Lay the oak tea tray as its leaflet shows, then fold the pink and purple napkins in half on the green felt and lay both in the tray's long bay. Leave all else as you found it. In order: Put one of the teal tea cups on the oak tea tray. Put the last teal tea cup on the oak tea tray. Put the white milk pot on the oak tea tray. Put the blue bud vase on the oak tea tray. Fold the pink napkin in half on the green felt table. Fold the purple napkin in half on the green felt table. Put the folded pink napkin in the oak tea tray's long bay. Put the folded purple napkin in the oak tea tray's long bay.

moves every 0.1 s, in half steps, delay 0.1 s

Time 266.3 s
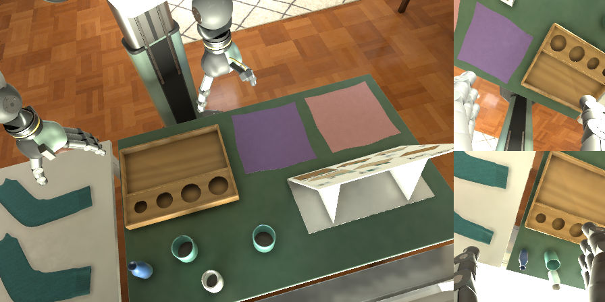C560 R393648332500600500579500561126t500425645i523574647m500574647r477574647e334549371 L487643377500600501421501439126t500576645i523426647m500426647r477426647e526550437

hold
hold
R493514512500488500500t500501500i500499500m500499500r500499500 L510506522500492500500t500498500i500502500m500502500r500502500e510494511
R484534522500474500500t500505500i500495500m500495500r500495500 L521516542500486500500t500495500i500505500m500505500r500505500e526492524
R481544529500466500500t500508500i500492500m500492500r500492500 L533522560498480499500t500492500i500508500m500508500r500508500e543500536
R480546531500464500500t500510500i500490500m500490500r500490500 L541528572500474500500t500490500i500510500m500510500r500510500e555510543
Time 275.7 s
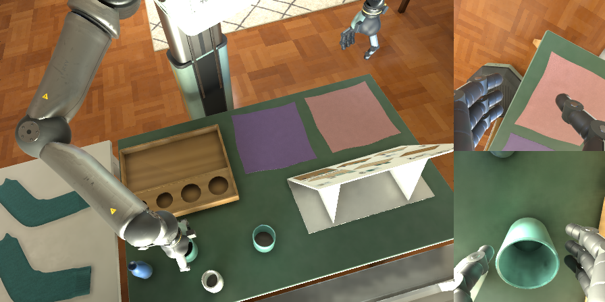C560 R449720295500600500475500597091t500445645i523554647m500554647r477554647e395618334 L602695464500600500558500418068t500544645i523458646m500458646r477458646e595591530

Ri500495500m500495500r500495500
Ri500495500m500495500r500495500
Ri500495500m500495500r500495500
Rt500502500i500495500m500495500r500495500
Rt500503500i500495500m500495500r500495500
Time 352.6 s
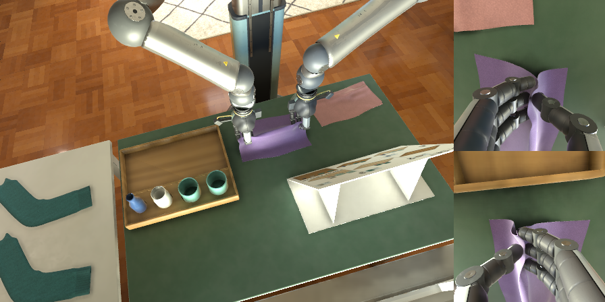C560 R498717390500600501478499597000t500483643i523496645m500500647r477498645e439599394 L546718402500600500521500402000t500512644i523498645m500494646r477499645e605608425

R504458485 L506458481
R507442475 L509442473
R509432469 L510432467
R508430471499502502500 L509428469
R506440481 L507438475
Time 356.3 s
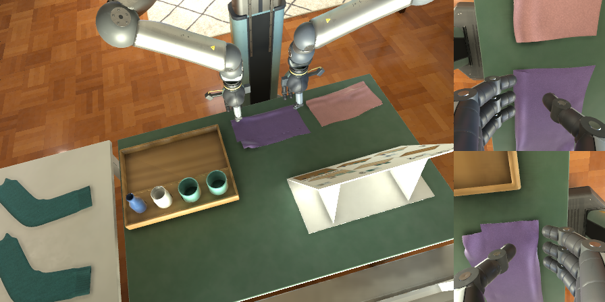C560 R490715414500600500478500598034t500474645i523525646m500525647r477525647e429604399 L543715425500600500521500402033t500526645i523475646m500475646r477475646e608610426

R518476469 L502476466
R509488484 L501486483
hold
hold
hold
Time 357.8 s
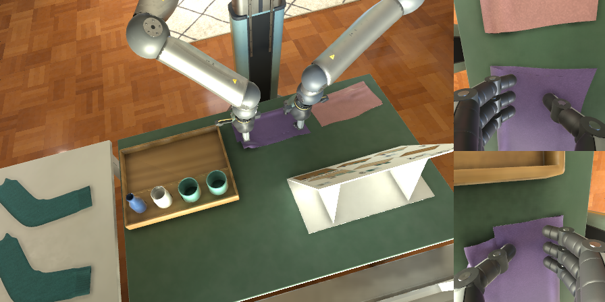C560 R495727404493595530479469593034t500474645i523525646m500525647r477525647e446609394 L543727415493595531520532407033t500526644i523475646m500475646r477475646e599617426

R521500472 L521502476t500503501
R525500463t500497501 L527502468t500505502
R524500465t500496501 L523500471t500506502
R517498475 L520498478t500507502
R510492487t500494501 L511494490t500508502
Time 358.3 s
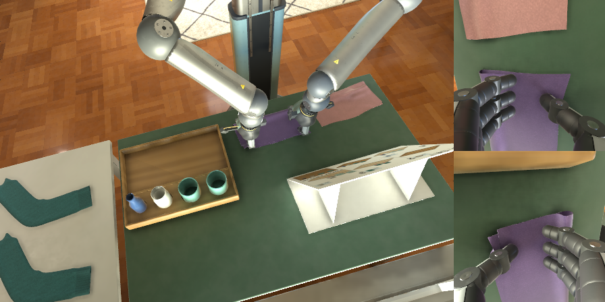C560 R500727396493595530479469593031t500477644i523525646m500525647r477525647e452610393 L547728408493595531520531407030t500522644i523475646m500475646r477475646e598616426

R503484497497500501500t500494501 L505486498496500498500t500508502
R500472504486500498500t500497500 L503472503485500496500t500507502
R499458506474500495500t500501500 L501458507475500493500t500502500
R499448508468500493500 L499448508468498493500t500498499
R501450507471500492500 L499448508470498494500t500497499e533464499
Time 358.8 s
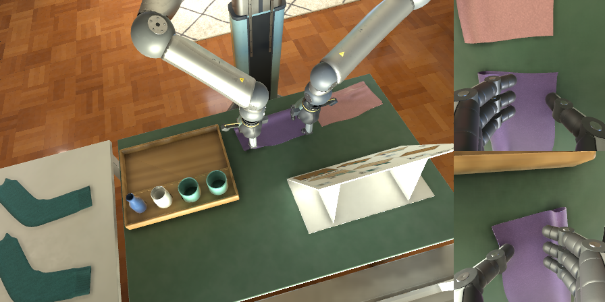C560 R501722394495598520478479595036t500472645i523525646m500525647r477525647e448606392 L549723407496598521521521404038t500530646i523475646m500475646r477475646e604612426

R500468504483500495500 L500468504482500497500e514476497
L502490501t500498500e503488497
Le498500499
hold
hold
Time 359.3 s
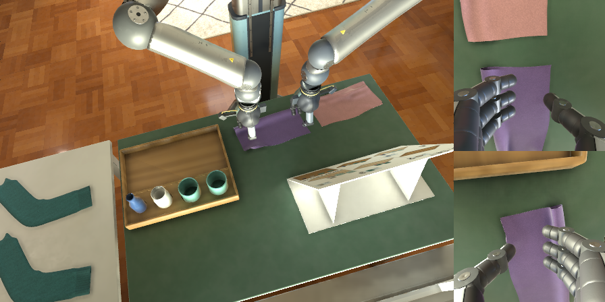C560 R501715394499600506478493597034t500473645i523525646m500525647r477525647e441602394 L548716407499600506522506403034t500527645i523475646m500475646r477475646e609607425

L500498504
hold
R501496503
L501496503
hold
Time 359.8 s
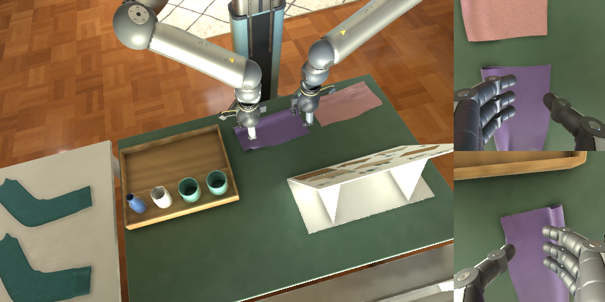C560 R501715395499600507478493597034t500473645i523525646m500525647r477525647e441601394 L548716407499600506522507403034t500527645i523475646m500475646r477475646e609607425

hold
hold
R511484509 L509484508
R525472517 L521472518
R546470529 L538470527
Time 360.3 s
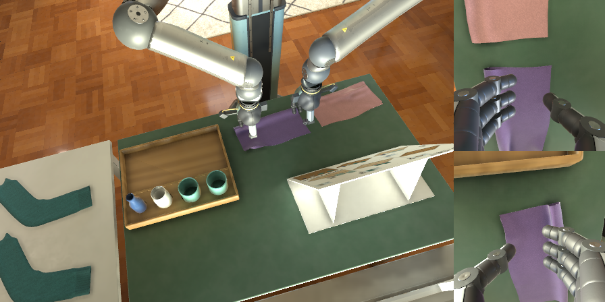C560 R503713396499600507478493597034t500473645i523525646m500525647r477525647e442601393 L549713408499600506522507403034t500527645i523475646m500475646r477475646e610606426

R566474539497500501500e560496482 L553474538
R576482546497498501500e575502482 L566480548500498500500
R582488548497496501500e582506485 L575486554498496499500
R584490552498494499500 L577490555498496499500
R587492551498494499500 L577494555498494499500
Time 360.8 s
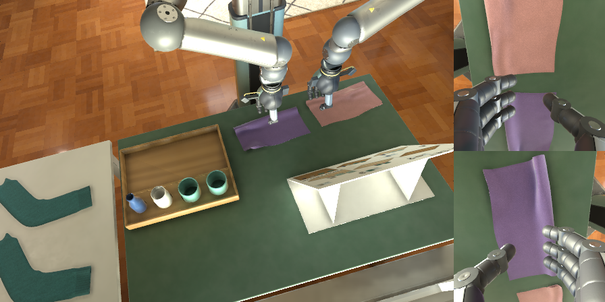C560 R522708407499600505476495597034t500473645i523525646m500525647r477525647e457601390 L566708419499600505523505403034t500527645i523475646m500475646r477475646e627601432

R583496551498494499500 L576496557498494499500
R583498551496494498500 L574496556498494499500
R583498549496494498500 L575498554498494499500e566486563
R583500549496496498500 L575498554496494498500e564484569
R584500552496496498500e603494523 L575498554496494498500
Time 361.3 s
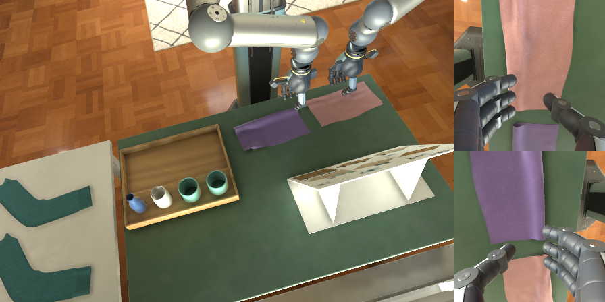C560 R545707420499600503471497596034t500473645i523525646m500525647r477525647e482605391 L587707434499600503529503404034t500527645i523475646m500475646r477475646e647599448

R581498550498494499500e604480527 L572500555498496499500
R578498547498494499500 L567500551498496499500
R572498544496494498500 L563498547498494499500
R558498536 L551498537
R543498527498498499500 L537498529499498497500
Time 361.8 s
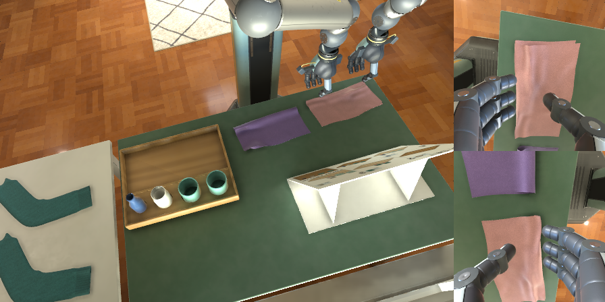C560 R567707433499600500466499594034t500473645i523525646m500525647r477525647e508604399 L606707447499600500534501406034t500527645i523475646m500475646r477475646e663596472

R522498516 L519498517499498497500
hold
hold
hold
hold
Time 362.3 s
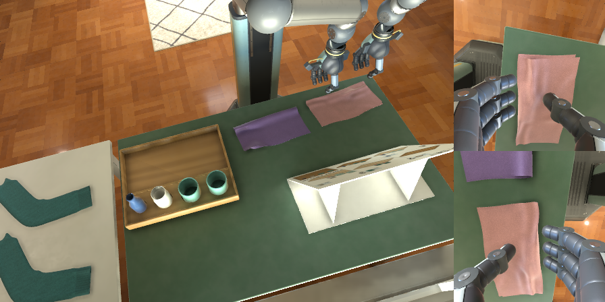C560 R571707436499600500466500594034t500473645i523525646m500525647r477525647e514605402 L610707450500600500534500406034t500527645i523475646m500475646r477475646e665595480

hold
R497500501
L498500499
hold
hold
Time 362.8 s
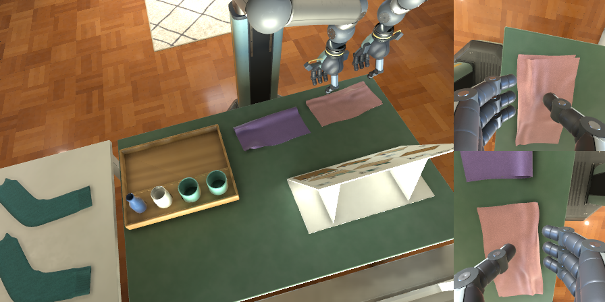C560 R571707436499600500466500594034t500473645i523525646m500525647r477525647e514605402 L610707450500600500535500406034t500527645i523475646m500475646r477475646e665596480

hold
R495516502498498499500 L496516505
R491536505 L493536510498500499500
R490554509497500497500 L494554515496500498500e496538505
R490564509495500496500 L494566513494500498500e494548508
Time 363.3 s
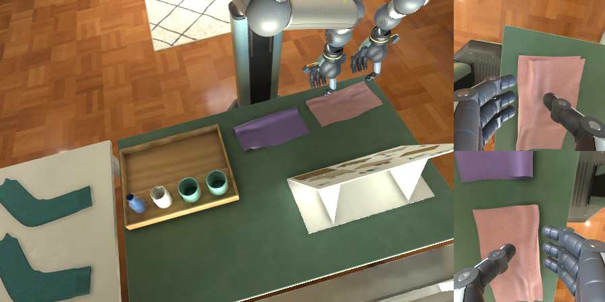C560 R571713436500600499465501594034t500473645i523525646m500525647r477525647e514607403 L610713451500600499535499406034t500527645i523475646m500475646r477475646e665598479

R492566508496500498500 L494568513e492544503
R495560507498500499500e499544517 L494560508e491534496
R497546503e490546513 L496546505e492524494
R495532502e492534509 L497530501e495516496
R497514501e498516506 L497514501e498506499
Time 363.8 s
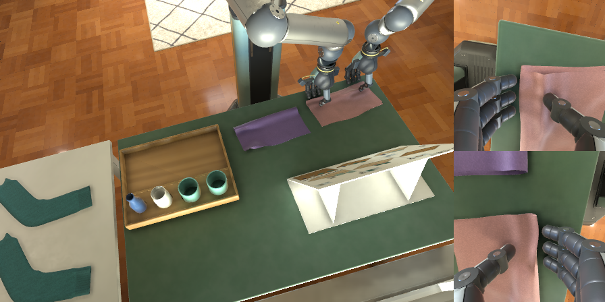C560 R569728437501600497465503594034t500473645i523525646m500525647r477525647e514619407 L609729453501600497534497406034t500527645i523475646m500475646r477475646e663608478

R497506501 Le500502500
Li500499501r500499501
Rr500502501 Lm500499501
Rt500502500i500499501m500500501r500500501 Lt500498500i500500501m500500501r500500501
R499504497t500505500i500496501m500496501r500497501 L501504498t500495500i500503501m500503501r500503501
R500502496 L501504494r500504501
R501502492t500505500i500495500m500495500r500496500 L501504492t500495500i500504500m500504500
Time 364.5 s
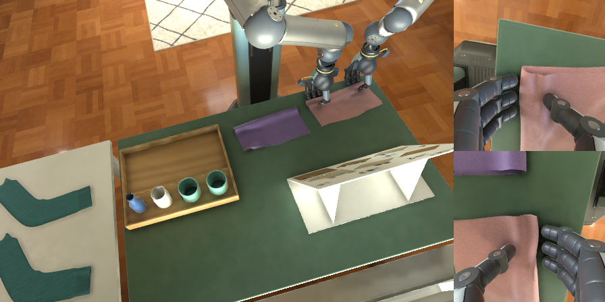C560 R569729438501600498465503594031t500475645i523524647m500523646r477523646e513620407 L609729453501600498534498406031t500525645i523477646m500476646r477477646e662609478

R502504490t500501500i500499500m500499500r500499500 L502504490t500496500i500505500m500505500r500505500
R499504491t500507498i500496499m500496499r500496499 L505504489t500498500i500501500m500501500r500502500
R499504491t500513495i500493498m500493498r500492498 L504504491t500492498i500503499m500503499r500506499
Rt500517493i500490497m500490497r500490497 L503504493t500488496i500506498m500505498r500509498
R499502497t500512495r500492498
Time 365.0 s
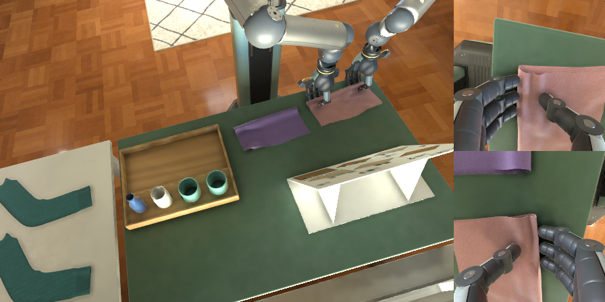C560 R570729436501600498465503594018t500483644i523519646m500519646r477520646e513620407 L609729452500600498534498406021t500519645i523480646m500480646r477477647e662609478

Rt500492504i500503502m500503502r500502502 Lm500504499r500507499
Rt500488505i500505502r500505503 Lt500498499i500502500m500502500r500503500
Ri500506502r500506503 Lt500503502i500500501m500501501r500501501
Rm500505502r500506503 Lt500504502i500499501m500500501r500500501
Rt500497501i500504501m500505502r500506503 L498502499498500499500t500505502r500499501
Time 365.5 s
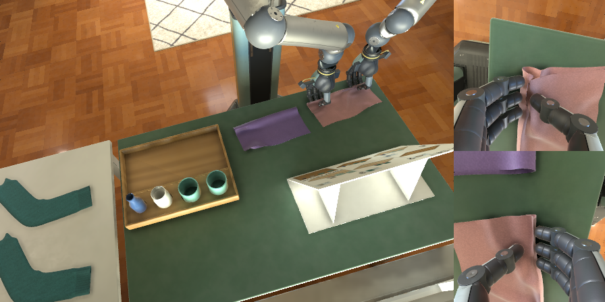C560 R570729435501600497465503594014t500483644i523516646m500515646r477515645e513620407 L610730452501600498534497406009t500510642i523485645m500484645r477485645e662609478

Rt500498501m500506502r500506503
R497500501i500503501r500507502 L497498501500500500500t500502501i500499501
Rr500507502
Ri500499500m500505501r500507502
hold
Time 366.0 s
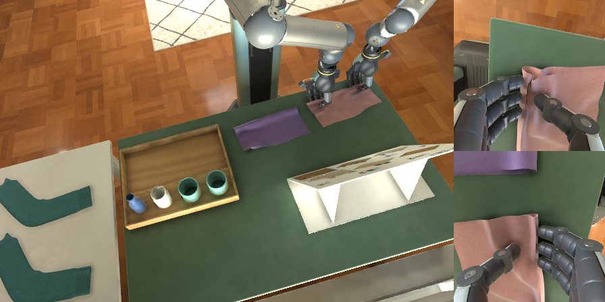C560 R570729435501600497465503594020t500480645i523520647m500518647r477517647e513620407 L609729452501600498534497406013t500515644i523485646m500484646r477485646e662609478

Rr500507502
L499500502t500501501i500499501
R495504507 L498502499498498499500
R492506508m500502501
L498504499
Lm500500501
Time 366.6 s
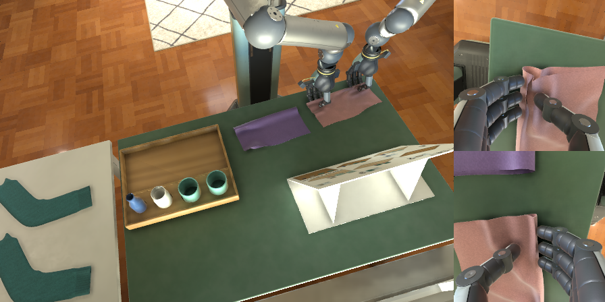C560 R570729435502600497465504594021t500480645i523518647m500518647r477517646e513620407 L609729452501600497535497406013t500515644i523485646m500484646r477484646e662609478

Rm500503501
hold
Rt500503500i500497500m500499501r500500501 Lt500499499i500499500m500501500r500501500
Rt500506500i500495500m500496500r500496500 Lt500496499i500501500m500502500r500502500
Rm500495500r500496500 L498502499t500495498i500502499m500503499r500503499
Rt500506500i500495500m500495500r500496500 Li500502500
Rt500501499i500495500m500495500r500496500 Lt500496499m500503500
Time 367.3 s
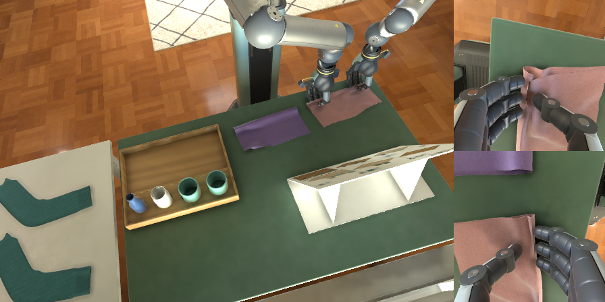C560 R570729436501600497465503594014t500483646i523514647m500514646r477514646e513620407 L609729452501600497535497406009t500512643i523486645m500485645r477486645e662609478

Ri500495500m500495500r500496500
Ri500495500m500495500r500496500 Lr500501500
Ri500495500m500495500r500496500 Li500502500m500502500r500502500
Ri500495500m500495500r500496500 Lt500499500i500502500
Ri500495500m500495500r500496500 Li500502500m500502500r500502500
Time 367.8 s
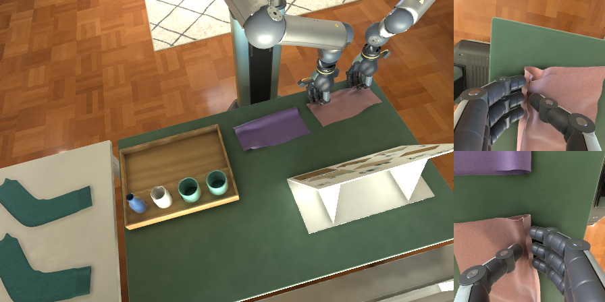C560 R570729436501600497465503594007t500483645i523507647m500508646r477509646e513620407 L609729452501600497535497406005t500509643i523487645m500486646r477488645e662609478

Ri500495500m500495500r500496500 Lt500498500i500502500m500503500
Ri500495500m500495500r500496500
Rm500495500r500496500 Lr500502500
Rr500496500 Li500502500m500503500
Ri500499500m500499500r500498500 Lt500498499
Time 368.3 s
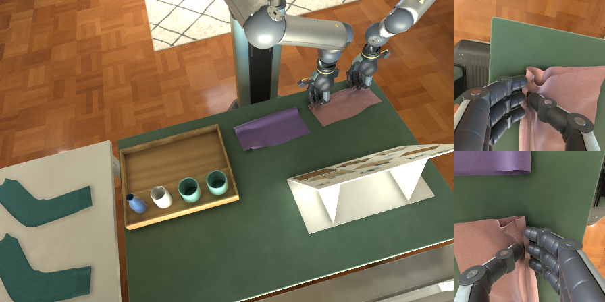C560 R569729436501600497465503594002t500483645i523501647m500503647r477504646e513620407 L609729452501600497535497406002t500508643i523489645m500487646r477489645e662609478

Rt500504499i500498499m500498499 Lr500502500
Rt500507498i500496498m500496498r500498499
Rt500508497 Li500501500m500503500
Rm500495498
Rt500506498i500498499r500498499
hold
Li500501500
hold
Lt500498500
hold
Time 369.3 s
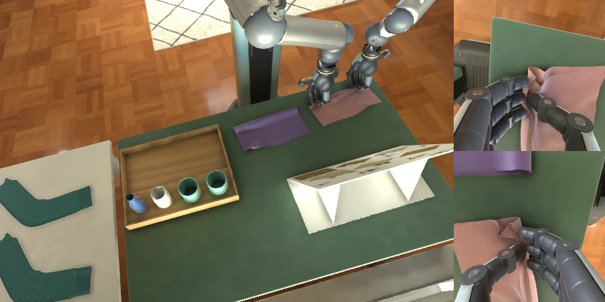C560 R570729436501600497465503594001t500486644i523498645m500504647r477502646e513620407 L609729452501600497535497406001t500507643i523491646m500488646r477491646e662609478

Lm500504499
Lt500498499i500502499r500502499
R499502497
Lt500497499
Li500501500r500501500
hold
Lt500498499
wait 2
R499500497 L501498498500500500500
R499496497504500502500 L501494498504500502500
R500488496506500502500 L500486496506500501500
R499476491r500498499 L501472492m500504499r500501500
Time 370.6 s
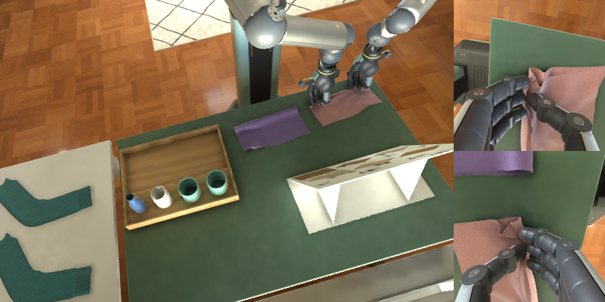C560 R570728436500600499465501594000t500486644i523497645m500505647r477502646e513620407 L610729451500600499535499406000t500506643i523492645m500488646r477492645e662609478

R502464486t500505498i500499500m500494498 L504458486
R507450475 L507448475
R510450472 L509450469t500498499r500501500
R505470483m500494498 L505472483m500504499
Li500501500
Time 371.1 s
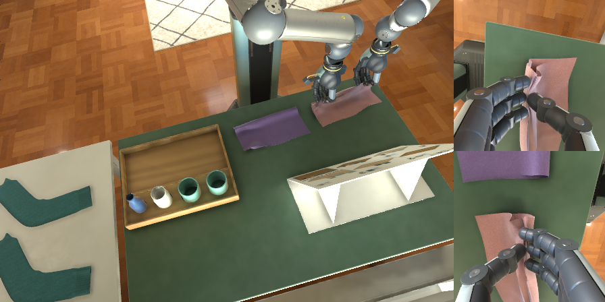C560 R572718430500600499465501594000t500487644i523496645m500504647r477500645e512613404 L612718445500600500535500406000t500506643i523492645m500489646r477493645e663603477

L497498501
R497500501 Lt500497499
hold
hold
hold
hold
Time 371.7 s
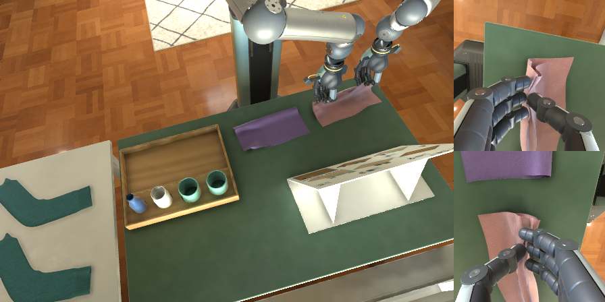C560 R572718430500600500465500594000t500487644i523496645m500504647r477500645e512613403 L612717445500600500535500406000t500506643i523493645m500489646r477493645e663602477

hold
hold
hold
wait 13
R496500505t500503499i500502501m500496498r500502501 L498504506
R496504509t500496500i500513502m500506499r500511502 L496508509
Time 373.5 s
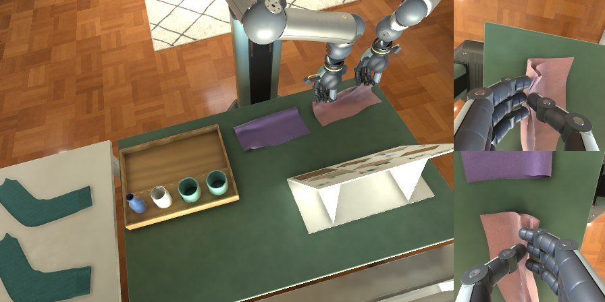C560 R572718430500600500465500594000t500487644i523496645m500504647r477500645e512613403 L612718445500600500535500406000t500506643i523493645m500489646r477493645e663602477

R494508515t500489501i500524502m500516499r500521502 L494514513
R493510517t500486501i500519500m500514499r500517500 L491516516
R492510518t500489501i500514500m500515500r500515500 L492520518
R491510520i500511500m500510500r500509500 L492520518
R491512520 L492520518
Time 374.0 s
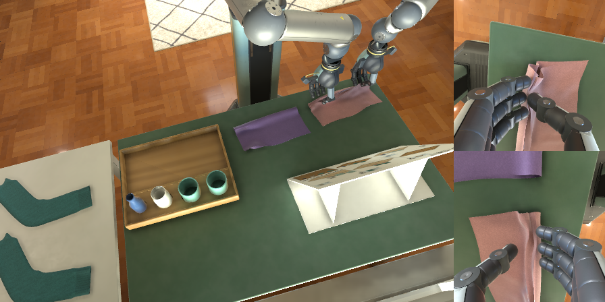C560 R570720433500600499465500594027t500475645i523519646m500520646r477521646e512615404 L611723449500600500535500406000t500506643i523493645m500489646r477493645e663605477

R490510518 L490518518
R492508514 L492514514
R493506510 L494512513
R497504507
hold
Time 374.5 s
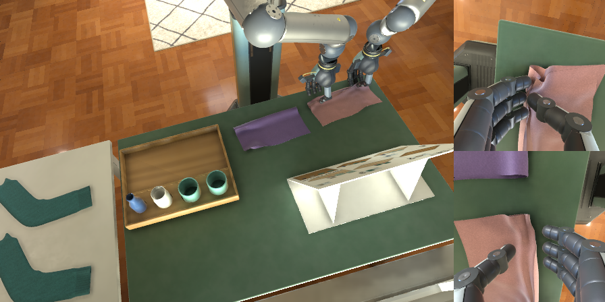C560 R569723437500600499465500594034t500473645i523525647m500525646r477525647e512617405 L609727453500600500535500406000t500506643i523493645m500489646r477493645e662608478

hold
R497498501
hold
hold
R497498501 L497498501
R496498500 L496498500
Le499496493
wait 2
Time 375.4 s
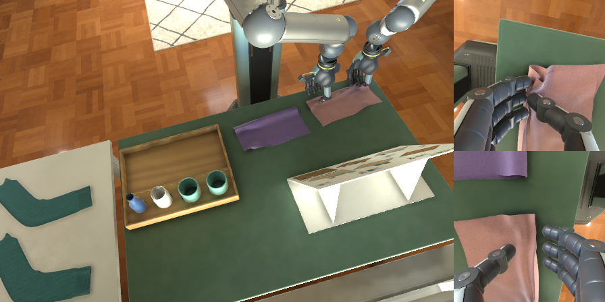C560 R569723437500600500465500594034t500473645i523525647m500525646r477525647e512617405 L609727452500600500535500406000t500506643i523493645m500489646r477493645e662608478

L499500502
hold
R499504502498500499500
R499514502494500498500
R497520501491500496500
R497522501489500495500
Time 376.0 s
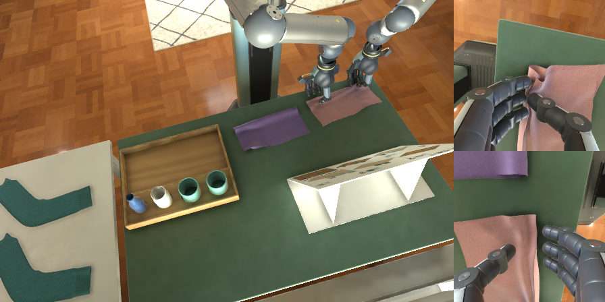C560 R569725437501600497465503594034t500473645i523525647m500525646r477525647e512618406 L609727452500600500535500406000t500506643i523493645m500489646r477493645e662608477

R497520501
R497516501496500498500
R497512501
hold
Rm500502501
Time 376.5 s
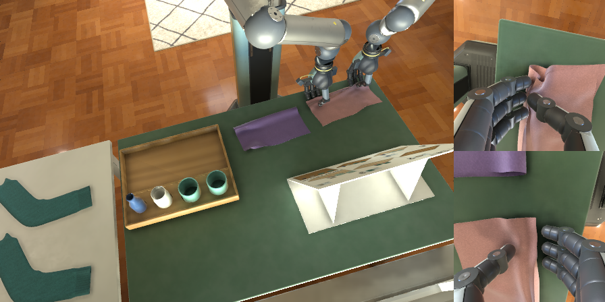C560 R569729438503600493465508593033t500473645i523524646m500523646r477523645e513621408 L609727453501600500535500406000t500506643i523493645m500489646r477493645e662608477

Rr500503502
R499510497498502499500
Ri500502501m500503502
Rr500503502
R499508497t500504500i500498501m500499501r500499501
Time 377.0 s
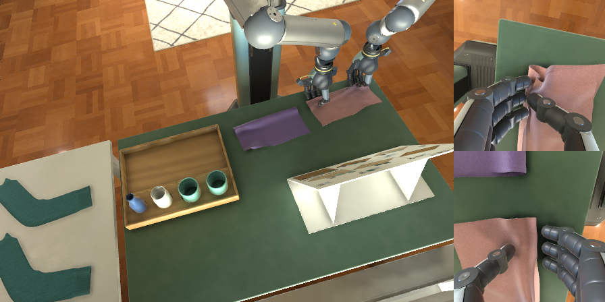C560 R569729437503600494465507593033t500473645i523524646m500524646r477524646e513621408 L609727453500600500535500406000t500506643i523493645m500489646r477493645e662608477

R500506496t500505500i500496501m500496501r500497501
R501506494t500505500r500496501
R502506490t500505500i500495500m500495500r500496500
R500506489t500504500i500494500m500495500r500495500
R500506489i500496500m500496500
R498506490t500501500i500499500m500499500r500500501
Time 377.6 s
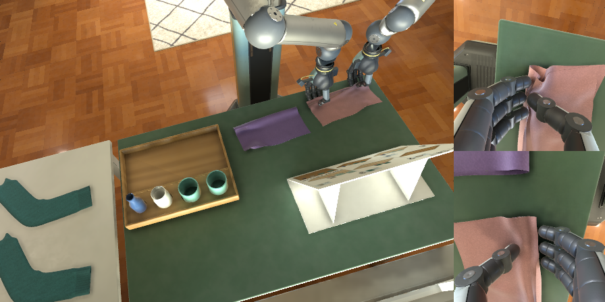C560 R569729437503600494465507593023t500480645i523520647m500520647r477521646e513620407 L609727453500600500535500406000t500506643i523493645m500489646r477493645e662608477

Rt500505499i500498500m500498500r500499500
Rt500508497i500496499m500496499r500497499
Rt500510497i500495499m500495499r500496499
Rt500498501i500499500m500499500r500497501
Ri500501501m500501501
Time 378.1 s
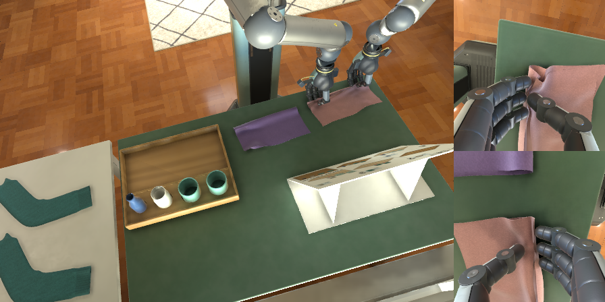C560 R570729436503600493465507593011t500487643i523516646m500516646r477518645e513620407 L609727453500600500535500406000t500506643i523493645m500489646r477493645e662608477

Rt500494502i500502501m500502501
Ri500502501m500502501
Rt500499500r500500501
R498506495t500504500i500497500m500497500r500497500
R499504493i500495500m500496500r500496500
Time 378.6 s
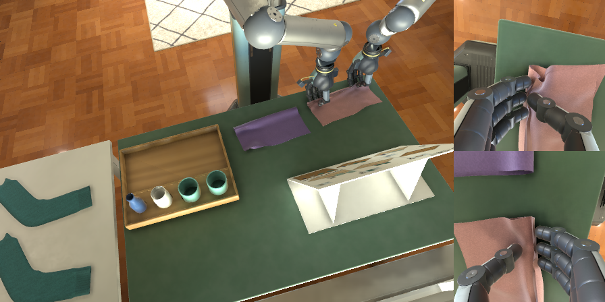C560 R570729436503600493465508593016t500482645i523516646m500516646r477517646e513620407 L609727452500600500535500406000t500506643i523493645m500489646r477493645e662608477

R499504491t500505500
R499504493t500505500i500495500m500496500r500496500
R499504493t500505500i500495500m500496500
R499502491t500505500m500496500r500497500
Rt500505500i500495500m500496500r500497500
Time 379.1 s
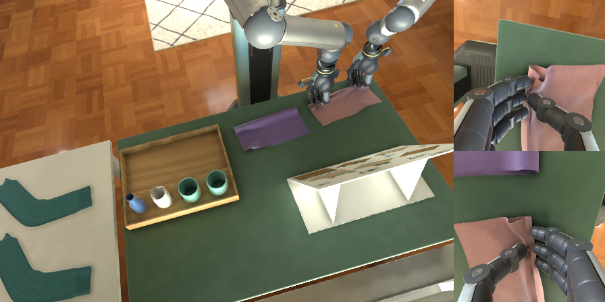C560 R570729434503600493465508593004t500489645i523509646m500511646r477513646e513620407 L609727453500600500535500406000t500506643i523493645m500489646r477493645e662608477

Rt500505500i500495500m500496500r500497501
Rt500505500i500495500r500496501
R497502497t500506500i500495500m500499500r500496501
Rt500502500i500495500r500495500
Rt500501499r500494500
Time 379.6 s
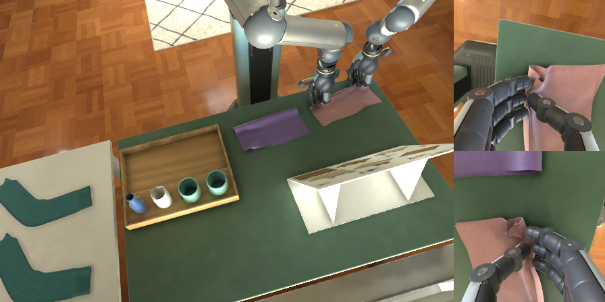C560 R570729434503600493465508593001t500493646i523504647m500511647r477509647e513620407 L609727453500600500535500406000t500506643i523493645m500489646r477493645e662608477

Rm500499499r500493499
Rr500493499
Rt500504498i500497499m500498499r500498499
Rt500508497i500496498m500496499r500498498
Rt500511495i500494497m500494498r500496497
hold
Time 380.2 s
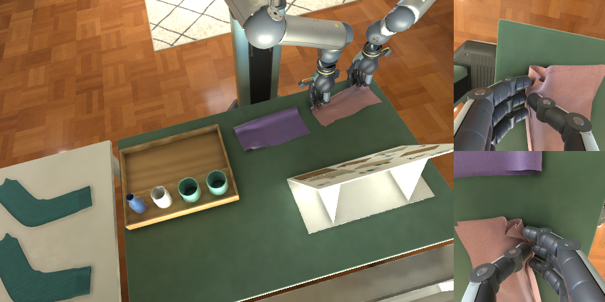C560 R570729434503600493465508593000t500493645i523501647m500512647r477504647e513620407 L609727452500600500535500406000t500506643i523493645m500489646r477493645e662608477

hold
hold
R498496499502500501500 L498496499
R497490497504500502500 L499494497
R498480495504500502500 L501486494
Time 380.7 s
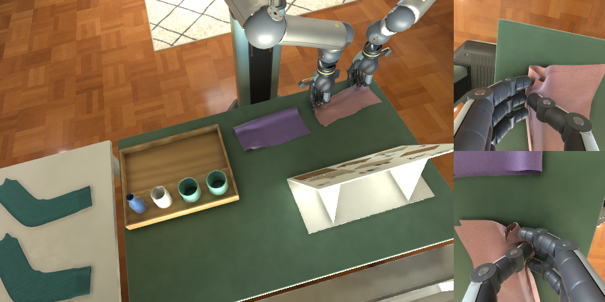C560 R570728434502600494465507593000t500495645i523496645m500512647r477502645e513620407 L609727452500600500535500406000t500506643i523493645m500489646r477493645e662608477

R500470496506500502500 L503478488
R501464494506500502500 L505470483
R502462490506500502500 L508464475
R504460485 L510460472
R503462482504500502500 L508460471
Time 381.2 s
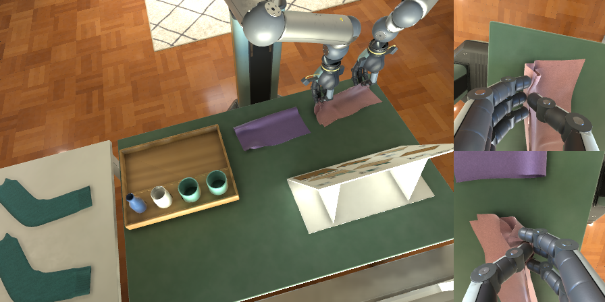C560 R571720431501600498465502594000t500495644i523496645m500512647r477502645e512615404 L611720447500600500535500406000t500506643i523493645m500489646r477493645e663604477

R502474490 L504474480
R499490497
Rr500499500
hold
hold
hold
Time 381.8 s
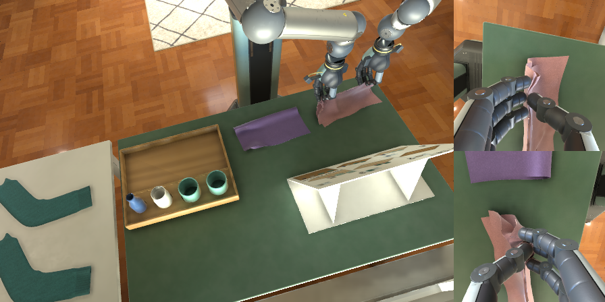C560 R572715429500600500465500594000t500495644i523496645m500512647r477502645e511612403 L612716444500600500535500406000t500506643i523493645m500489646r477493645e664601477

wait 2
R492478499 L494476499
R487454494e490466483 L487452494
R481432489e489440476 L479432489e500466485
R470422485e481426472 L470422485
R452432475e461432468 L452430475
